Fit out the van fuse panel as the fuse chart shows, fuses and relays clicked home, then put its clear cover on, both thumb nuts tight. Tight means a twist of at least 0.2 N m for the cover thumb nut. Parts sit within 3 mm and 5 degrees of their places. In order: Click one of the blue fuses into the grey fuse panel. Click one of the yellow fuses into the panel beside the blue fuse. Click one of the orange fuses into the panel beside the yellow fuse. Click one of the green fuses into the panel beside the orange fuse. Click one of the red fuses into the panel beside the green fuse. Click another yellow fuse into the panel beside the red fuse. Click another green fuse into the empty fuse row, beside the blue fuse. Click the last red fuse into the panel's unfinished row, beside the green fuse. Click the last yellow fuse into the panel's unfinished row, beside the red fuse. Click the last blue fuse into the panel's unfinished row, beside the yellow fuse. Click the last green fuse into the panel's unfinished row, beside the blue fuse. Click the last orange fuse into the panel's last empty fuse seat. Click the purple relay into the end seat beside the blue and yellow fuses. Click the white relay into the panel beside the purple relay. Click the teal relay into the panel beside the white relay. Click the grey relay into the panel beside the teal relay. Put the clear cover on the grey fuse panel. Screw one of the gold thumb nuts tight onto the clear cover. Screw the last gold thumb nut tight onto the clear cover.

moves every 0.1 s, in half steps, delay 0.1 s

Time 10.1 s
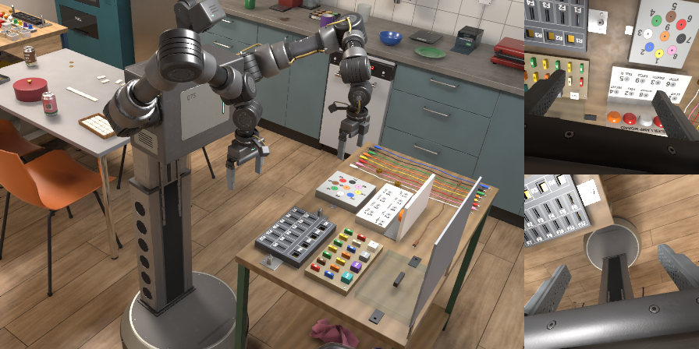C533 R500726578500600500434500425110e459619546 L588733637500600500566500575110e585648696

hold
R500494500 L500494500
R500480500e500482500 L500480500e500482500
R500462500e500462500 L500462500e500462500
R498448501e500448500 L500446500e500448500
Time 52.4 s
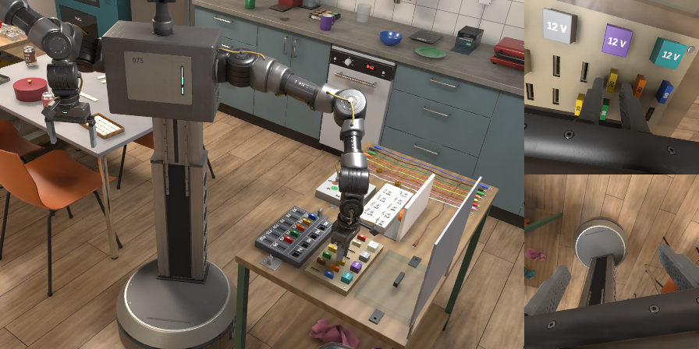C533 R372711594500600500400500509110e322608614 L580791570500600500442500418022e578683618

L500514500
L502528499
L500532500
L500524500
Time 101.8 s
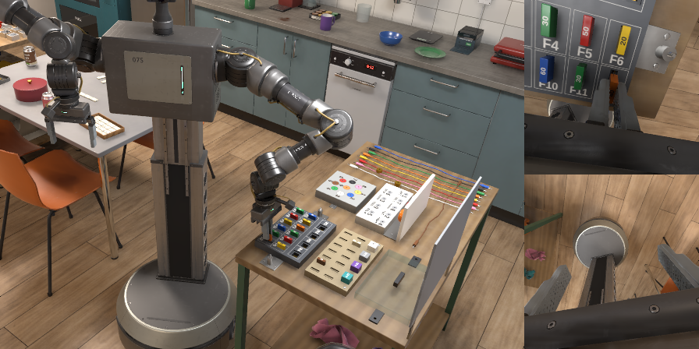C533 R372711594500600500400500509110e322608614 L522792592508600495443500418008e569694607

L503518496511500517500
L504526498505500509500
L502528499
L501532497
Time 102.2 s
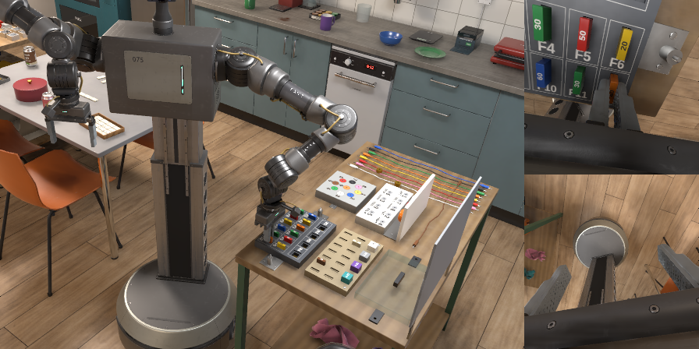C533 R372711594500600500400500509110e322608614 L522794592500600500442500418008e571693610

hold
L502532499
hold
hold
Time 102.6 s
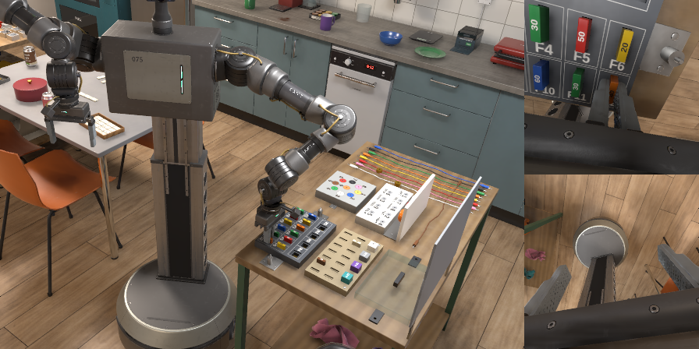C533 R372711595500600500400500509110e322608614 L522795592500600500442500418008e571693611

hold
L502514499
L502506499500500500514
hold
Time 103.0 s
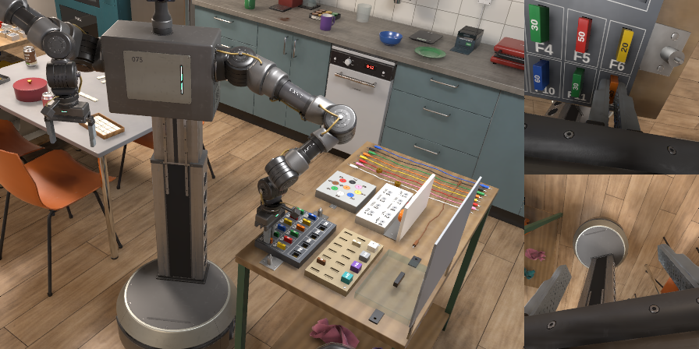C533 R371711595500600500400500509110e322608614 L522795592500600500442500418008e571694611

hold
hold
L499496503
L503472501
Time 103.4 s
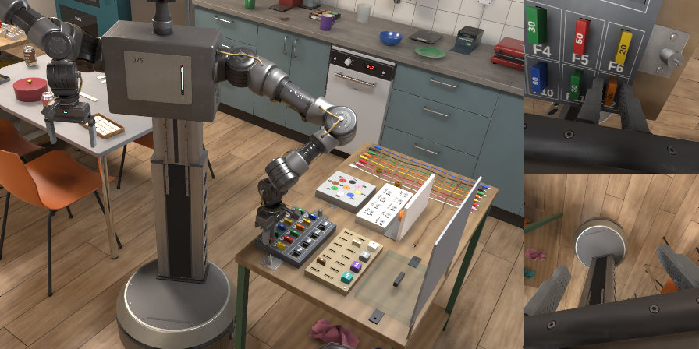C533 R372711594500600500400500509110e322608614 L522796592500600500442500418022e571694611

L511448494
L543448479
L578466468500500500520
L605486458
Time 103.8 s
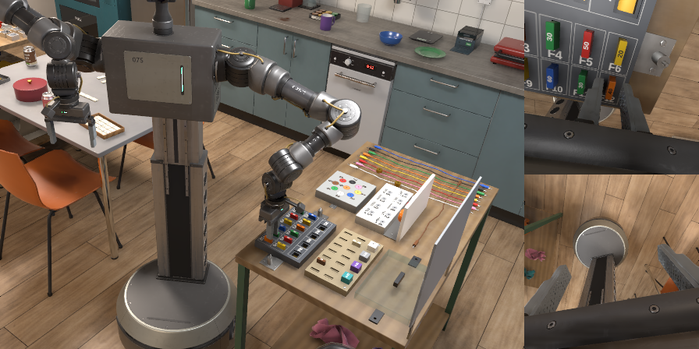C533 R372711594500600500400500509110e322608614 L530787588500600500442500418022e576687615

L610496456
L613500452e516478526
L610498451
L608498452
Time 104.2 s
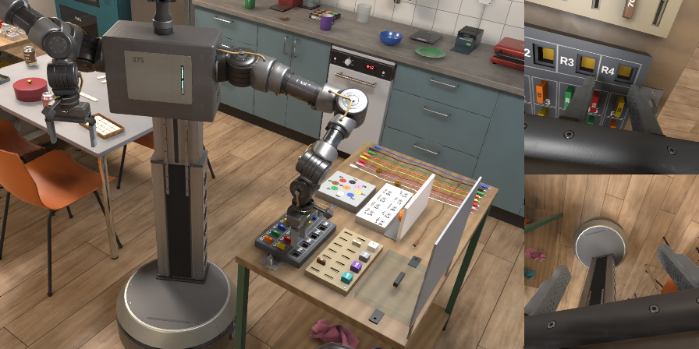C533 R372711594500600500400500509110e322608614 L551787580500600500442500418042e580683622

L609498454
L610500456
L610500456
L609500454
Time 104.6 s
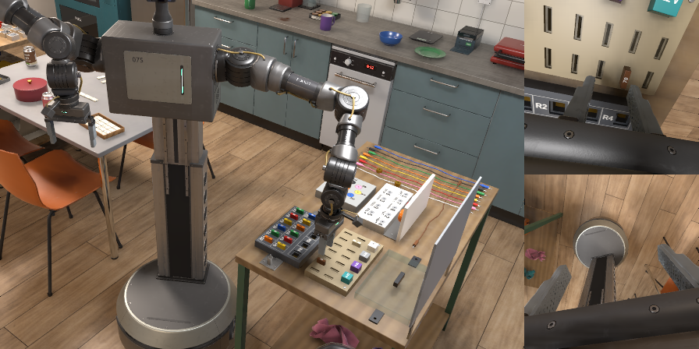C533 R372711594500600500400500509110e322608614 L570787572499600500442499418042e580682622

L606502453
L588512461
L565520473
L535518486
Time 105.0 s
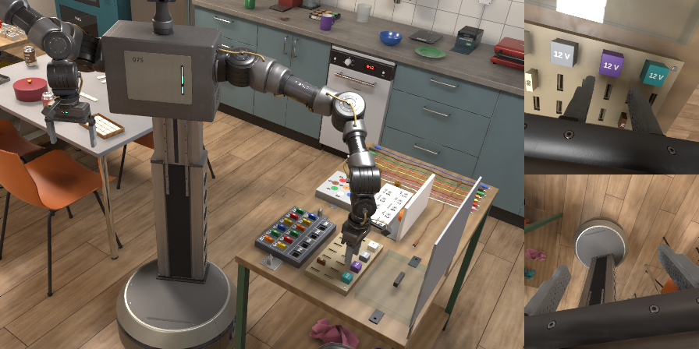C533 R372711594500600500400500509110e322608614 L590788564499600500442499418042e575686614

hold
L502502499
hold
hold
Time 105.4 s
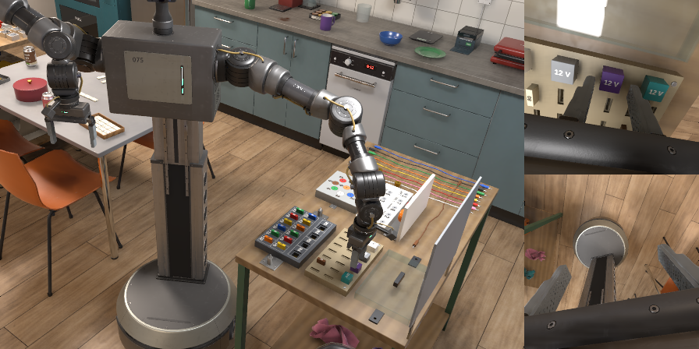C533 R372711594500600500400500509110e322608614 L592789563500600499442499418042e574687613

L501518502502502499500
L503534501
L501538502
L500528500
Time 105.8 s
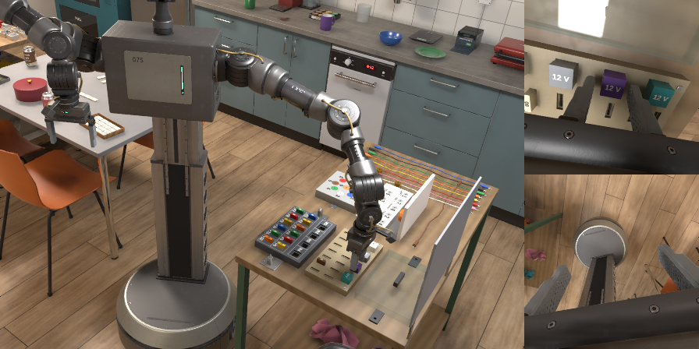C533 R372711594500600500400500509110e322608614 L592794563500600500442500419042e572690611

hold
hold
hold
L500500500500500500460
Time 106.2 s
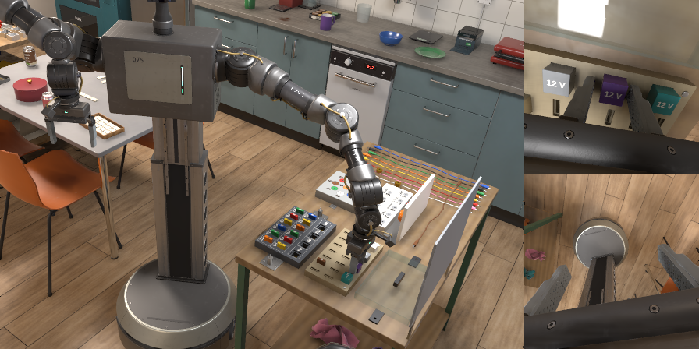C533 R372711594500600500400500509110e322608614 L592796564500600500442500419042e572691610

L499500498500500500460
L499500498500500500460
L500500500500500500468
hold
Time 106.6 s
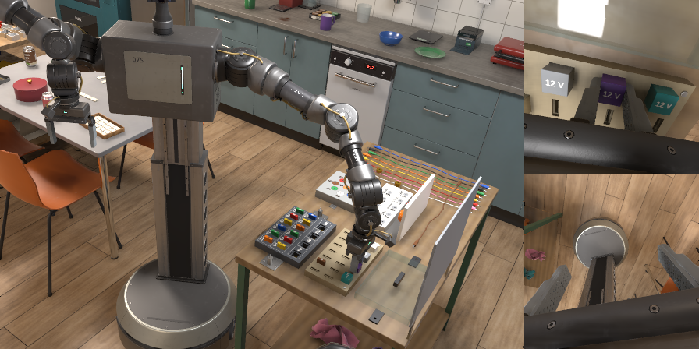C533 R372711594500600500400500509110e322608614 L592796563500600500442500419027e572691610

hold
L500486500
L500460500
L494438514e530450532
L481432542
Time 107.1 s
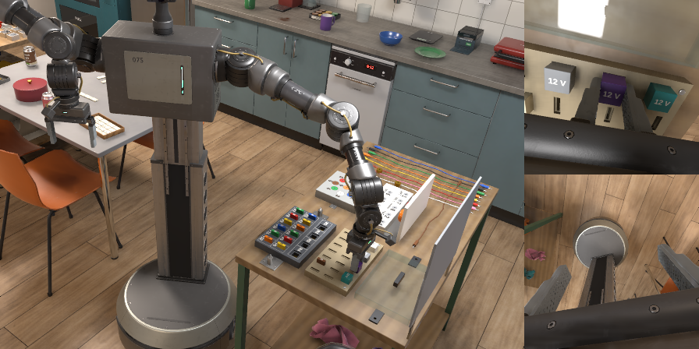C533 R372711594500600500400500509110e322608614 L592792563500600500442500419027e574687613

L468446573
L461470593500500500500
L457490604
L454500606
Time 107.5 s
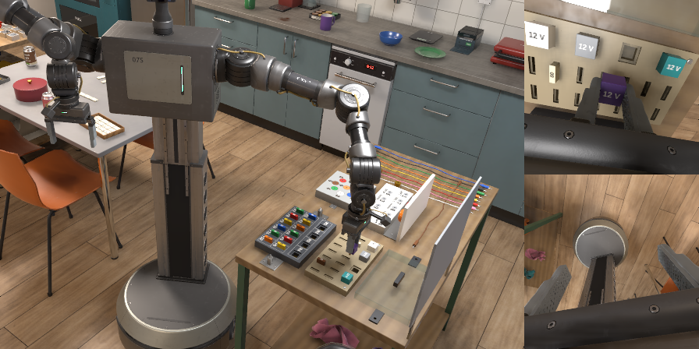C533 R372711594500600500400500509110e322608614 L586783577501600500442501419027e583679630

L452500607
L452500607
L453502608
L455504607
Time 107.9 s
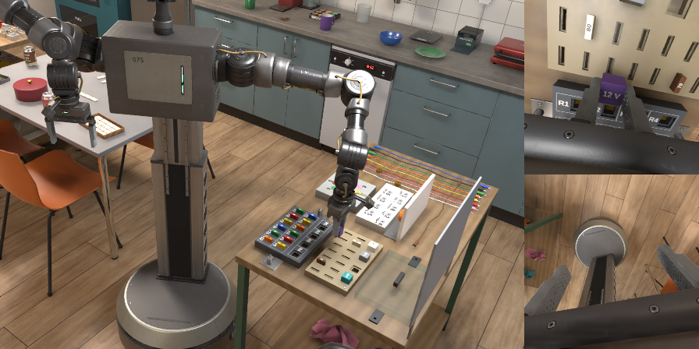C533 R372711594500600500400500509110e322608614 L577783597501600500442501419027e587675646

L462516590
L474534559
L488538529
L496524509
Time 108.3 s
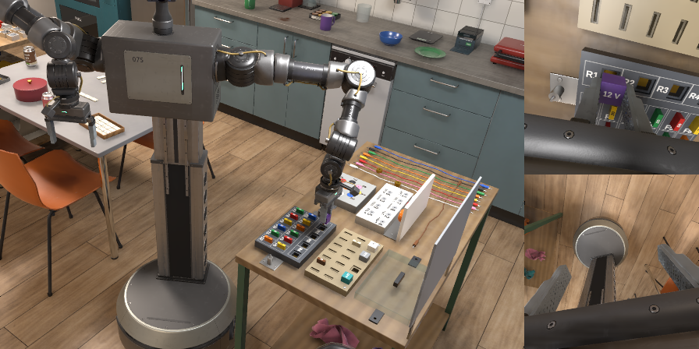C533 R372711594500600500400500509110e322608614 L570787613501600500442500419027e588673651

hold
hold
hold
hold
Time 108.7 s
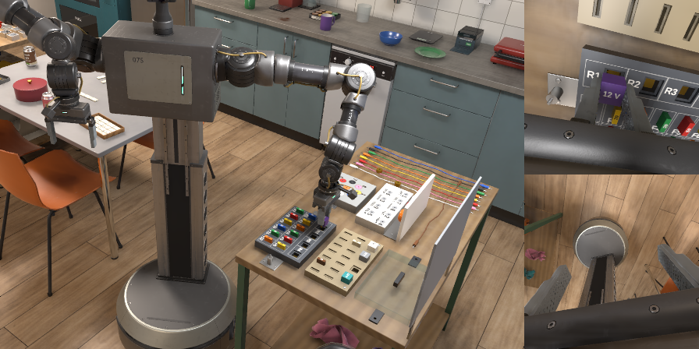C533 R372711594500600500400500509110e322608614 L570789613500600500442500419027e588674650

L500500500
L499506498
L498514496
L498522496
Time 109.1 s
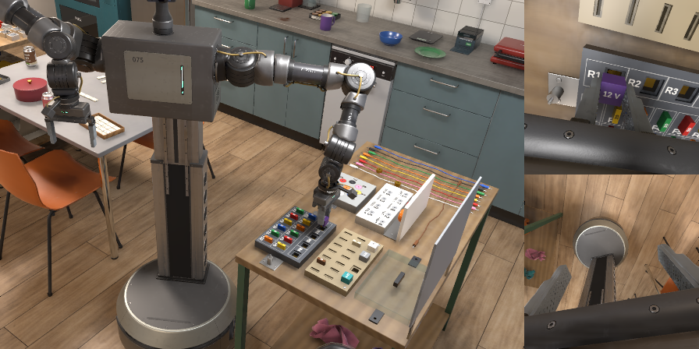C533 R372711594500600500400500509110e322608614 L570789613500600500442500419027e588674650

L499524498
L499524498
L500522500
L500524500
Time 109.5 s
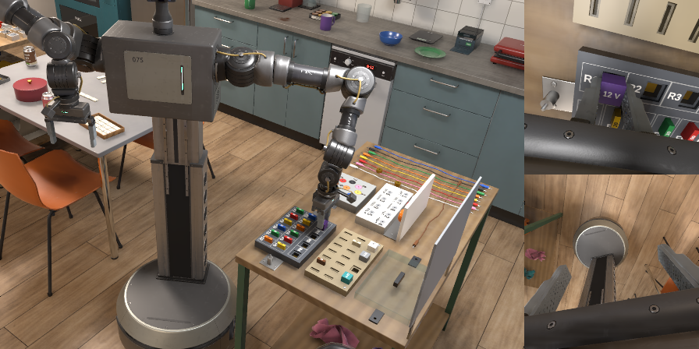C533 R372711594500600500400500509110e322608614 L570793613501600500442501419027e587676647

L500530500
L500530500
L500526500502500504500
hold
